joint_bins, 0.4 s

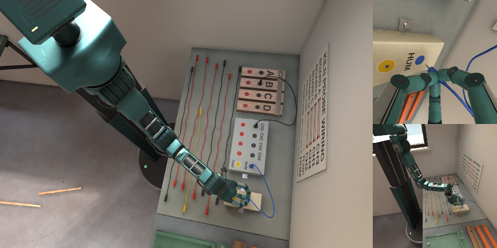R joints -2 12 85 5 -89 -21, 565 72 93, 68 33 -65, 61 24 76, 2, tips 0 -3 149, 11 6 150, -10 6 151. Torso joints 791. Base. Camera 550 -42 1247, -33 15 -93, 70 70 -14

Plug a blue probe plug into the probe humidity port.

126 135 115 123 123 130 34 128 128 128 128 128 128 128 128 128 128 128 128 128
